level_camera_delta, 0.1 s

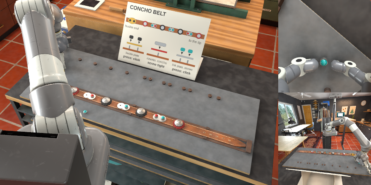R -388 939 1099, 0 100 0, -24 0 97, 24, tips 0 -25 158, 30 122 160, 0 22 160, -30 125 157. Base. Camera 958, 0 73 69, 100 -1 0

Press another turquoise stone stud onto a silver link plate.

R499500500500500500501t500500500i500504497m500500500 B500500500
